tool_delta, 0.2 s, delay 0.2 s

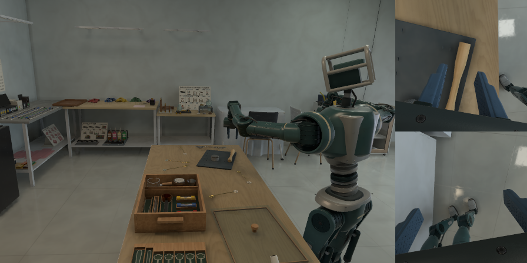R 784 413 1761, -21 97 11, 90 15 40, 110. L 229 478 1714, 5 97 24, 97 0 -23, 39. Base. Camera 1577, 1 25 97, 100 -2 0

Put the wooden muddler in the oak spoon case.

L447502544500478500494 B500500500
